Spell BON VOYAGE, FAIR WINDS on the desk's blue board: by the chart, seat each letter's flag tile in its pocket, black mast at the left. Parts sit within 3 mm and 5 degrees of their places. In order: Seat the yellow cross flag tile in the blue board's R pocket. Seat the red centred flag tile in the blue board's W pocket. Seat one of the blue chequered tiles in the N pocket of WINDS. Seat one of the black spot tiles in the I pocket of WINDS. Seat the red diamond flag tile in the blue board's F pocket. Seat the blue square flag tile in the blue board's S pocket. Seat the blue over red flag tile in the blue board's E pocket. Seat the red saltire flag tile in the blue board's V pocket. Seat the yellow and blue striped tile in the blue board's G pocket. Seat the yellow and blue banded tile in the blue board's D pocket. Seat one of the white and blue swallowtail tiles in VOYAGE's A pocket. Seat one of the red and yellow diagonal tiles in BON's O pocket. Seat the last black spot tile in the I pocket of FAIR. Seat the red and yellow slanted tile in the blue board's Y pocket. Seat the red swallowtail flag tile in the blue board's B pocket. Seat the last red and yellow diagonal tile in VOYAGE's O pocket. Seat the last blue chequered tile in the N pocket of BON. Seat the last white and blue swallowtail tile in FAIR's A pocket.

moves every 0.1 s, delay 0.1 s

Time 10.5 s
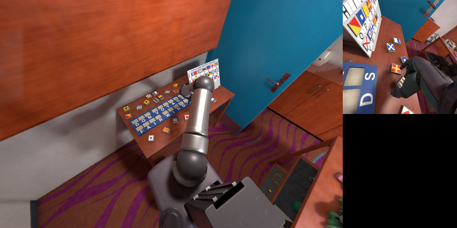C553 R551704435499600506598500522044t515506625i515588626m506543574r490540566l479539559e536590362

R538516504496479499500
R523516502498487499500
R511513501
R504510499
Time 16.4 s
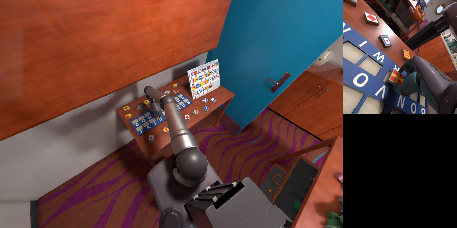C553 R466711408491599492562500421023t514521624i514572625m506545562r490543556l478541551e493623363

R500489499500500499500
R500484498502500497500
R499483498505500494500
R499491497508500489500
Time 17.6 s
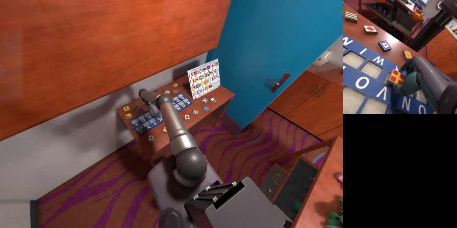C553 R466712407511599506562498421023t514521624i514572625m506545562r490543556l478541551e488621362

hold
R501502501
R501505502
R501507501
R500508500
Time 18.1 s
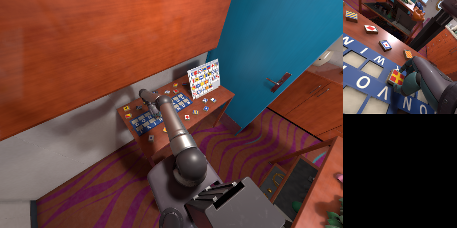C553 R466713408511599506562498421023t514521624i514572625m506545562r490543556l478541551e487622362

R499506499
R499504498
R500503498498500503500
R502503500496500506500
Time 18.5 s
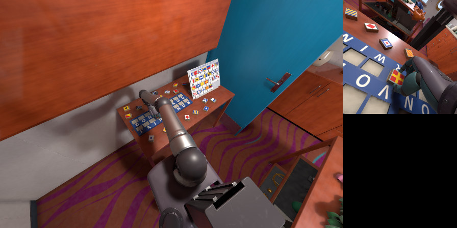C553 R466715408511599506562498421023t514521624i514572625m506545562r490543556l478541551e486625361

R504504501494500508500
R504504501494500508500
hold
R502501500498500503500
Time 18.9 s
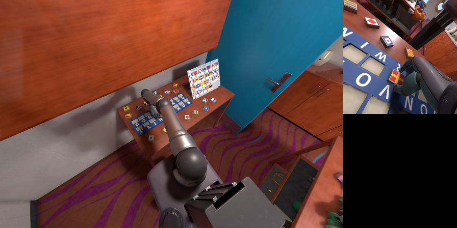C553 R466716408503600500562498421023t514521624i515572625m506545562r490543556l478541551e488628361

R502500499
hold
hold
hold
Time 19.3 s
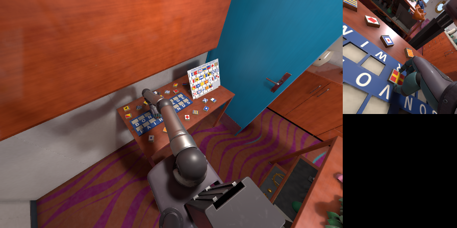C553 R466716408501600499562498421023t514521624i514572625m506545562r490543556l478541551e488628361

Rt500507499i501493499
R501499499t500501500i500499500
R501498499t500498500i500502500
R501496499t500496500i500504500
R501490499t500490500i500511500m500499503r500499502l500499502
R503483499500501500500t501486500i501514500m500499506r500496503l500499504
R511475497501504499500t501490500i501510500r500499505l500499503e516468508
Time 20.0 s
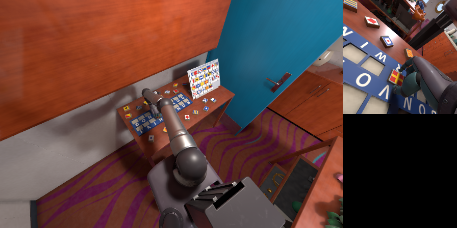C553 R467715408501600499562498421034t514514624i514580626m506545564r490543557l478541552e489627361

R522471493502508498500m500500506r500499503l501499505
R540474489503514496500m500500506r500501505
R555482484503520495500r500499505l501499504
R568491482504525493500m500500503r500499505l500500502
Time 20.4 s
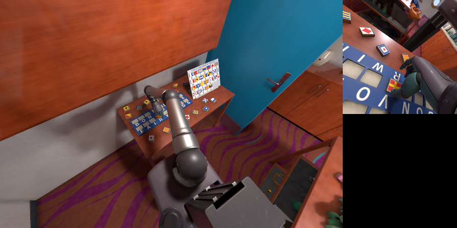C553 R475706406504600501553499415045t515506624i515587625m506544572r490541562l479539558e497614365

R572498480504528492500r500500502
R569505481503527492500r500500501l500500501e548480500
R560511483502524493500m500500501e539491499
R543514488501517495500e528501499
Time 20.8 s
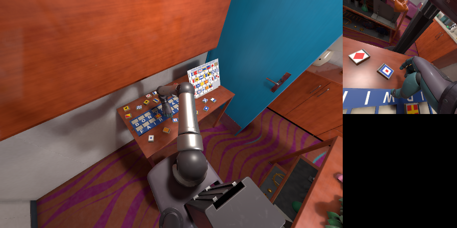C553 R497706401513599503526500403045t515506624i515587625m506544574r490540566l479539559e516603366

R527516492501510497500e519510501
R513514496500505498500e512515501
R505511498e509514500
R502506499
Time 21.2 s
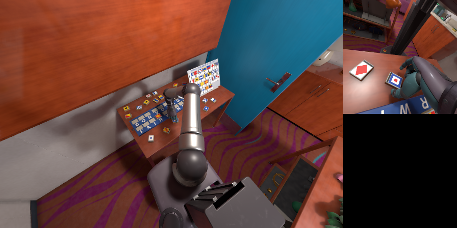C553 R507711398517598502513500401045t515506624i515587625m506544574r490540566l479539560e524604366

hold
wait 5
R499499499
hold
hold
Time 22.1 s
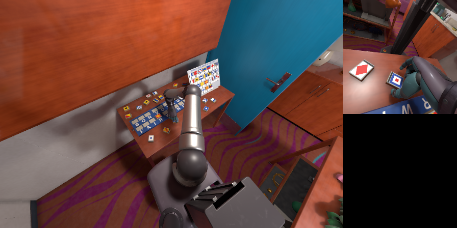C553 R507713398518598502513500401045t515506624i515587625m506544574r490540566l479539560e525607366

R500503500t500512500i500488500
R500507500501500501500
R500512500t500511500i500489500
R499515500t500508500i500495500
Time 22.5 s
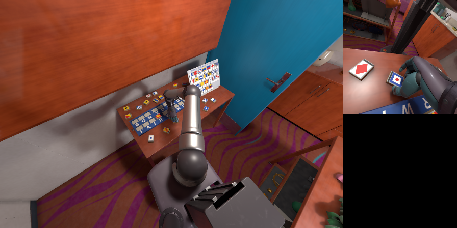C553 R507714399517598502513500401030t515516624i515577626m506544574r490540566l479539560e525608367

R500513500t500501500i500495500
R500510499t500502500
R500505499t500499500i500499500
Rt500506499i500495499m500500499l500500499
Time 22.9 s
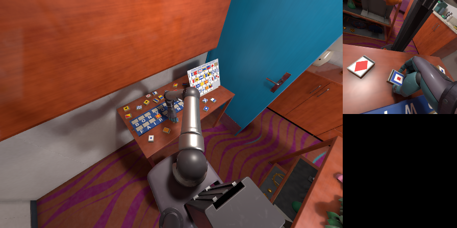C553 R507718399517599503513500401025t515518624i515573626m506544574r490540566l479539560e524611367

Rt501511498i501490498m500500497r500500497l500500497
Rt501514497i501487497l501500497
Rm500500497
Rt501513498i502487498m500500497r500500497l501501498
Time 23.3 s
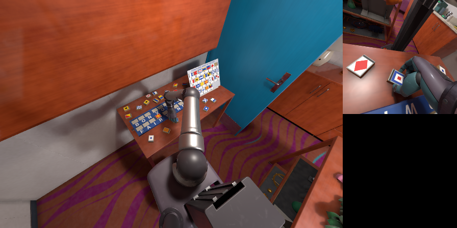C553 R506719399517599503513500401023t515520624i515572625m506544571r491540563l479539557e524612367

Rm500500497l501500498
Rm500500497r500500497l500500498
R500496499i501487497m500500497r500500497l500500498
R500490499
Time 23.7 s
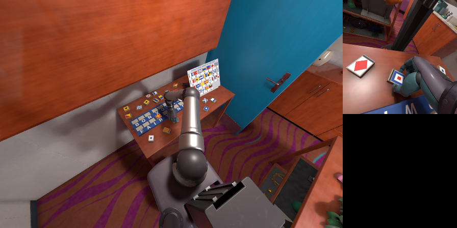C553 R506719399517599503513500401023t515520624i516572626m507544568r491540560l479540554e524611367

R500481500500498500500m500500497r499501497l500501498
R499471500500495500500
R497468502500486500500m500500497l500501498
R495469504500476501500
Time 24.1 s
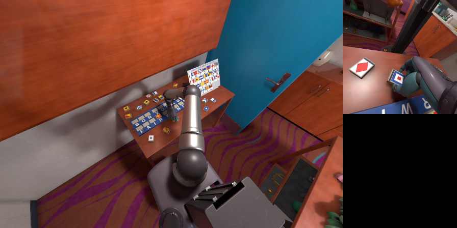C553 R506712399517599503516500401023t515520624i515572625m507544565r490541557l479541552e525608366

R493477506499465501500m500501498r500501499l500501499
R491486507499458501500
R490493508499453501500
R490496509499451501500r500502499
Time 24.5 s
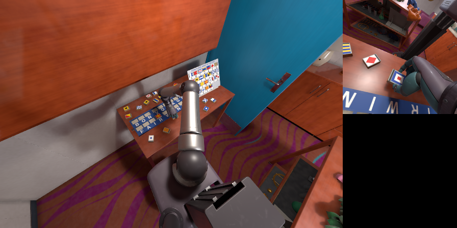C553 R504705401513599508553500415023t515520624i515572625m507545563r490542556l478542551e521599366

R490497509499450501500
R490498509498450501500
R490498509498451500500
R490498510499451500500
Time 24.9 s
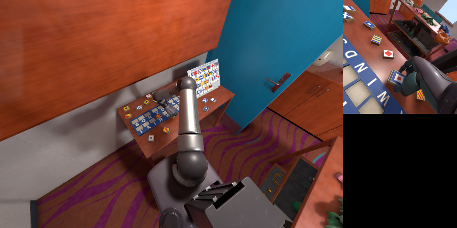C553 R500705405504599512593500464023t515520624i515572625m507545563r490543556l478542551e516592364

R489498510499451500500
R490498510499450500500
R490499510498450500500
R490499510498450500500
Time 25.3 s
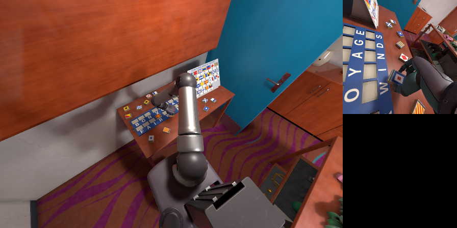C553 R496705409498599511598500520023t515520624i515572625m507545563r490543556l478542551e515585362

R490499510499451499500
R490499510499451499500
R489499510499451499500
R489500510499451499500
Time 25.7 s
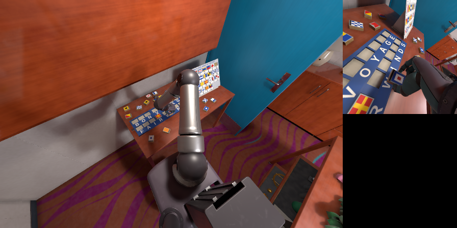C553 R493705412494600507576500564023t515520624i515572625m507545563r490543556l478542551e517581361

R489500510499450499500
R490500510500450499500
R490500510500450499500
R490501510500451499500e527504499
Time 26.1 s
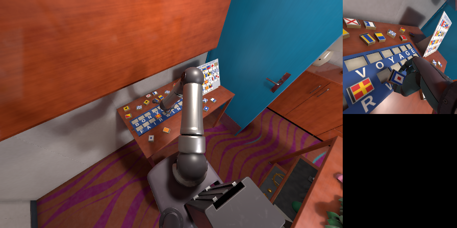C553 R488705416494600501522500598023t515520624i515572625m507545563r490543556l478542551e523577359

R489501511500451499500e531509500
R489501511500451499500
R490503511501453499500
R492506509501458500500
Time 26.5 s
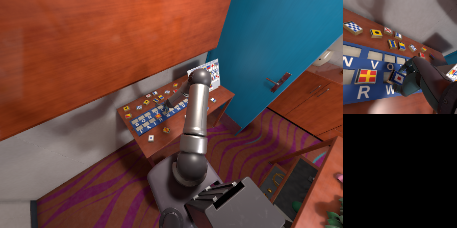C553 R484706419496600498466501594023t515520624i515572625m507545563r490543556l478542551e531580359

R495510507501467500500
R497513505501478501500
R498513503500488501500
R499511502
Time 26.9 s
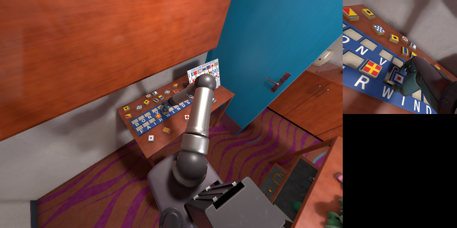C553 R483710421497600497439500579023t515520624i515572625m507545563r490543556l478542551e538588360

R499507501
hold
hold
hold
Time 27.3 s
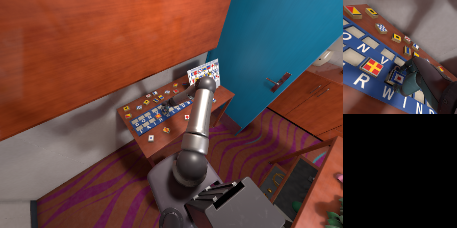C553 R482712421497600497438500579023t515520624i515572625m507545563r490543556l478542551e538591361

R499503498501501500500
R499506496501501499500
R499508496
R499508497
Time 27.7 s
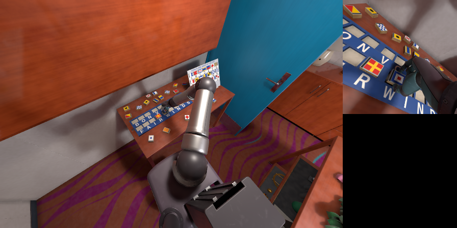C553 R482713421497600498439500579023t515520624i515572625m507545563r490543556l478542551e539591361

R498506497
R498504497
R499503499498500503500
R501504500496500506500
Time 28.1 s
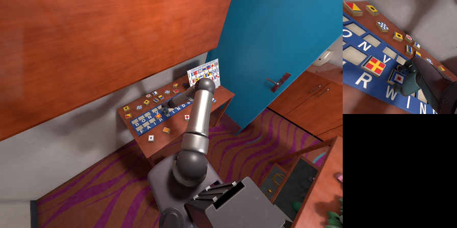C553 R482715420497600497439500579023t515520624i515572625m507545563r490543556l478542551e539594362

R503504501494500508500
R503504501494500508500
R502501501
hold
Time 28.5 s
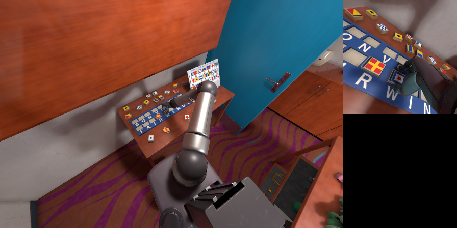C553 R482717421489599491439500579023t515520624i515572625m507545563r490543556l478542551e543598362

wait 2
Rt500510498i501491498
R500499499t500503500i500497500
R500498499t500499500i500501500
R500496499t500497500i500503500
R500490499t500495500i500505500
